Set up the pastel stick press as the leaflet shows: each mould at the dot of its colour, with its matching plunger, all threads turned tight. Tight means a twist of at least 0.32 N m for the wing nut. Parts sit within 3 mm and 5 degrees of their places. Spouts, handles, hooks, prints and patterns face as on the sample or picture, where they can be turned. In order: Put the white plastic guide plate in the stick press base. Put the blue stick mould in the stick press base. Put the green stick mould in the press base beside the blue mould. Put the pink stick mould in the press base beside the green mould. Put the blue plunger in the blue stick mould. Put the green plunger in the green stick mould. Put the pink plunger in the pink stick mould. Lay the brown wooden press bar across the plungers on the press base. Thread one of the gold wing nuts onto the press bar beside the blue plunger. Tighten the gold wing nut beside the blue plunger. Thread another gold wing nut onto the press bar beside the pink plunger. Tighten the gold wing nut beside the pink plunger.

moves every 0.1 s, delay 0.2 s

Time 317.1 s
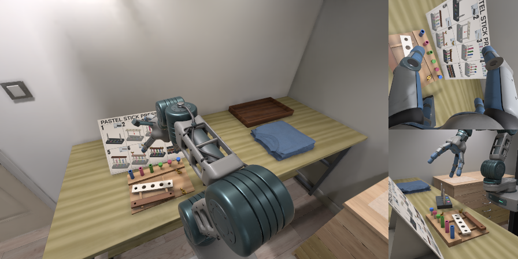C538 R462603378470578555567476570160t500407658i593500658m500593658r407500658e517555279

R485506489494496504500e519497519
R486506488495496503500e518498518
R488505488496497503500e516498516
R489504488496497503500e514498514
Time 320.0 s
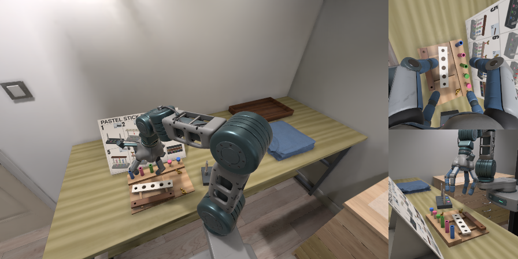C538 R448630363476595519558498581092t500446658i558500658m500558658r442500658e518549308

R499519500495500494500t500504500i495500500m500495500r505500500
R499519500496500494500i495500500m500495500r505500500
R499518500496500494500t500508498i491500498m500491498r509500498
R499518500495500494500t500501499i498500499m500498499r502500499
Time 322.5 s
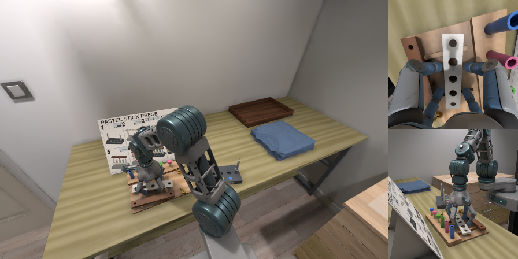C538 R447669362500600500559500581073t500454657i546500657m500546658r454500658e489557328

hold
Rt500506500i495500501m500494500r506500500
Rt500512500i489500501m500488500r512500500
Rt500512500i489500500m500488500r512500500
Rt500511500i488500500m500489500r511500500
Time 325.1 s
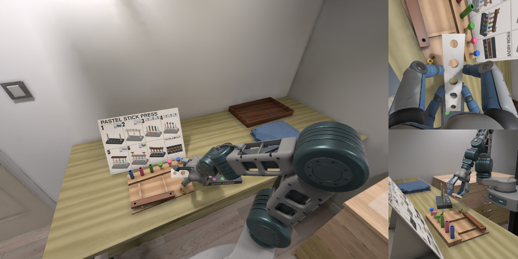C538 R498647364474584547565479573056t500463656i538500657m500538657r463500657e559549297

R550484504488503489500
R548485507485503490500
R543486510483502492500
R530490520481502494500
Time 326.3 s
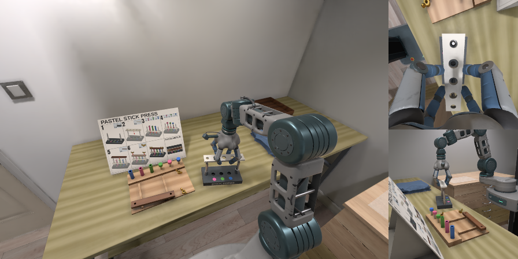C538 R534640380500600499566501575056t500463656i538500657m500538657r463500657e554553315

hold
hold
hold
R500500500500500499500
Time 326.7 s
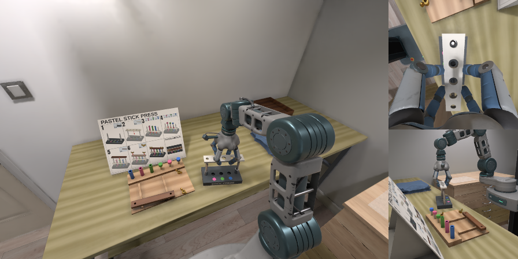C538 R534640380500600500566500575056t500463656i538500657m500538657r463500657e554552315

R499501500
R499501500500499499500
R499501500
R500502499
R500503500
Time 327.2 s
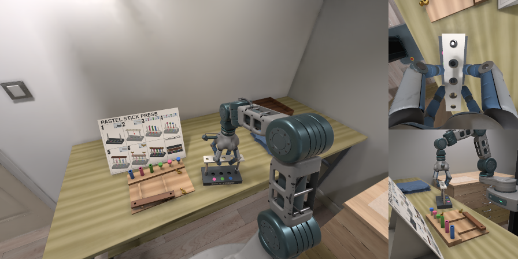C538 R534641380501600500565499576056t500463656i538500657m500538657r463500657e553553315

R500504500
R500504500
R500505500
R500505500
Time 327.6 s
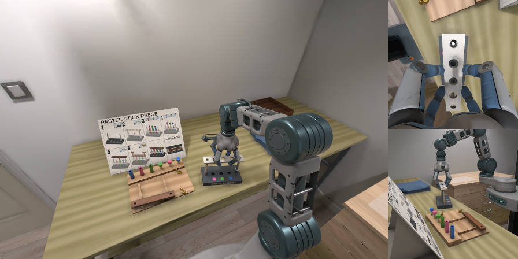C538 R533642380501600500565499576056t500463656i538500657m500538657r463500657e553553315

R500506500
R500506500
R500505500
R500505500
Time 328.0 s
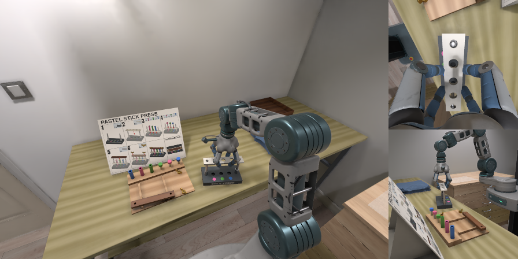C538 R533645380501600500565499576056t500463656i538500657m500538657r463500657e553553316

R500505499
R500505499
R500505500
R500506500
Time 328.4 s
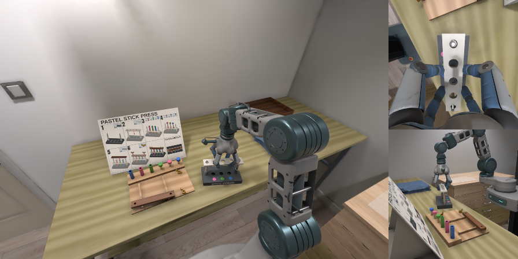C538 R533647380501600500565499576056t500463656i538500657m500538657r463500657e552553317

R500506500
R500505500
R500505500
R500505500
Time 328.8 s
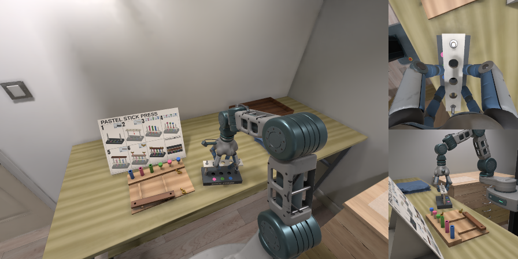C538 R533649380501600500565499576056t500463656i538500657m500538657r463500657e552554318

R500506500
R500506500
R500505500
R500505500
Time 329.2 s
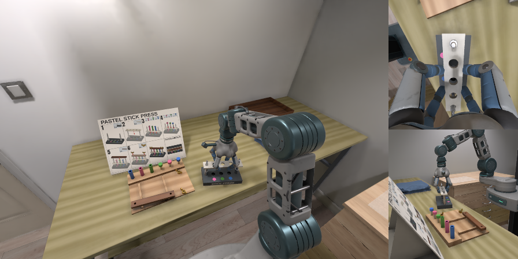C538 R533652380501600500565499576056t500463656i538500657m500538657r463500657e552554319

R500505500
R500506500
R500506500t500512497
R500505500
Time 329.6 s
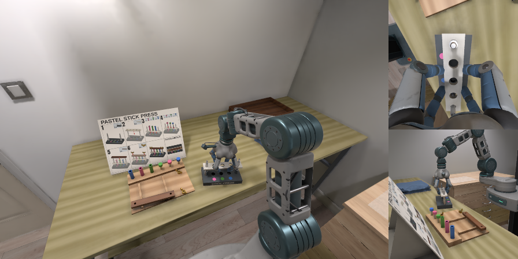C538 R533654380501600500565499576056t500463656i538500657m500538657r463500657e552555320

R500505500
R500505500
R500505500
R500505499
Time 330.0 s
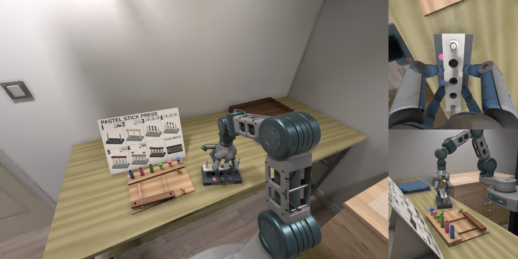C538 R533656380501600500565499576056t500463657i538500657m500538657r463500657e551555321

R500506499
R500506500
R500505500
R500504500
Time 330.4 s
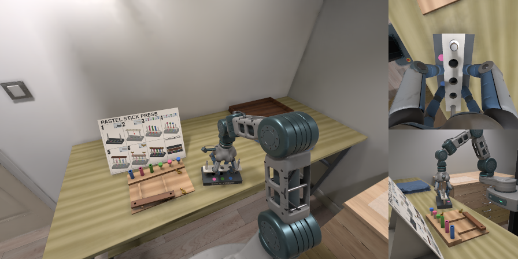C538 R533659380501600500565499576056t500463657i538500657m500538657r463500657e551555321

R500503500
hold
hold
Rt500509497i483500494m500482493r517500494
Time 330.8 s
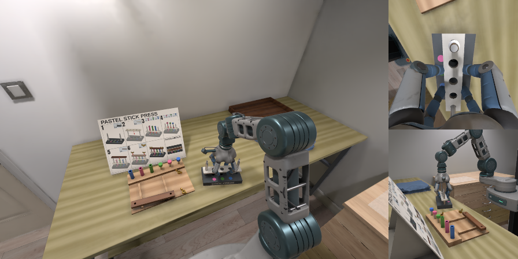C538 R533661380501600500565499576056t500463657i538500657m500538657r463500657e551556322

Rt500503499i494500498m500494498r506500498
Rt500499500i501500500m500501500r499500500
Rt500497500i503500500m500503500r497500500
Rt500495500i505500500m500505500r495500500
R500501500t500492500i507500500m500507500r492500500
Rt500492500i508500500m500508500r492500500
Rt500496500i504500500m500504500r496500500
R500499500i501500500m500501500
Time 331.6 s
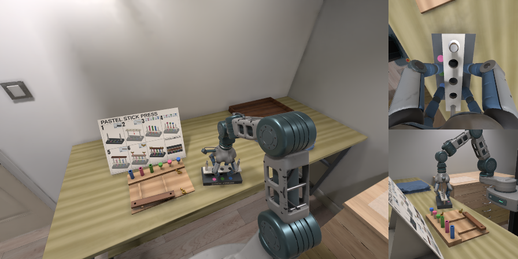C538 R533661380501600500565499576070t500455657i544500657m500544657r456500657e551556323

R500495500t500501500i499500500
R500489500
R500480500
R500472500
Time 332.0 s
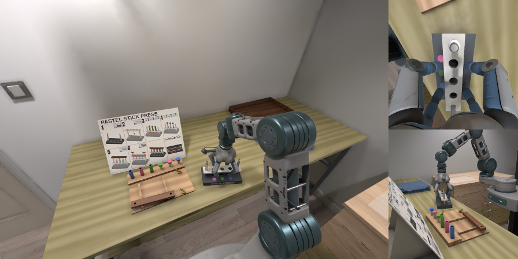C538 R533660380501600500565499576075t500453657i547500657m500547657r453500657e551556322

R500467500
R499468500
R500476500
R500485500
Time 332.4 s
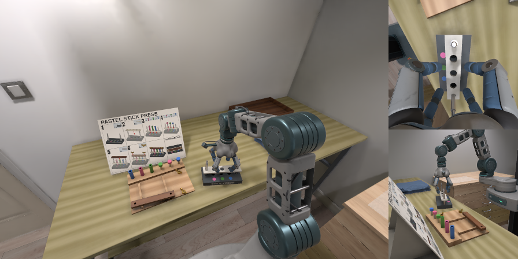C538 R533648380501600500565499576074t500453657i547500657m500547657r453500657e552553316

R500493500
hold
hold
R500494500t500505500i494500500m500494500r506500500
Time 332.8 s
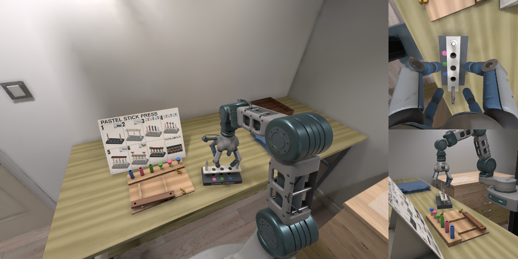C538 R533642380501600500565499576074t500453657i547500657m500547657r453500657e553552315

R497486500501499500500t500511500i488500500m500488500r512500500
R487479499506498501500t500511500i488500500m500488500r512500500
R476477498511497502500t500511500i488500500m500488500r512500500
R466486496515496503500t500505500i496500500m500496500r505500500
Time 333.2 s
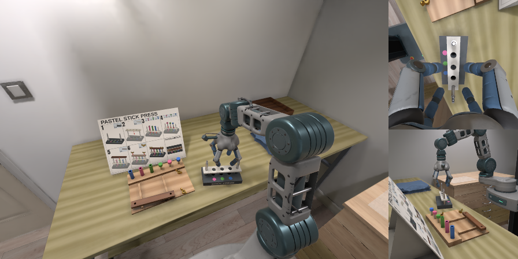C538 R532638380501600502565498576060t500460657i540500657m500540658r460500657e553551312

R459498496517496505500t500504499i493500498m500493498r507500498
R454505496517496507500t500503500i496500500m500495500r504500500
R451506496517496509500t500504500i496500500r504500500
R448506496515496510500t500503501i497500501r503500501
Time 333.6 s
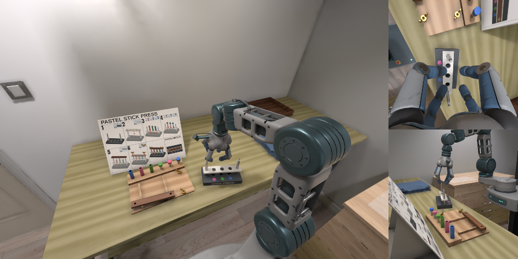C538 R520634379496598520562486578045t500468657i532500657m500532657r468500657e553549305

R445507496513495511500t500501500i498500499m500497499r502500499
R444508496510495511500t500507498i488500496m500488496r512500496
R444508496507494510500t500503499i495500498m500495498r505500498
R444507497503494508500t500508497i489500496m500489496r511500496e477506514
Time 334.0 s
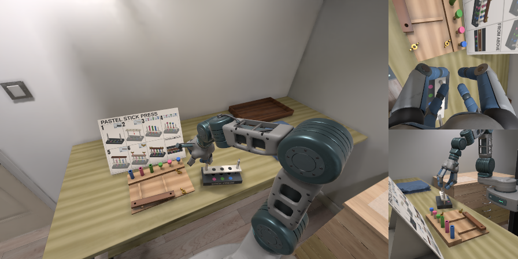C538 R495637378480589542559477577036t500471657i527500657m500527657r473500657e551549303

R443507498499494506500t500497502i506500503m500506503r494500503
R444507498496495503500t500497502m500507503
R442507499493494500500
R442507499490495496500i504500501
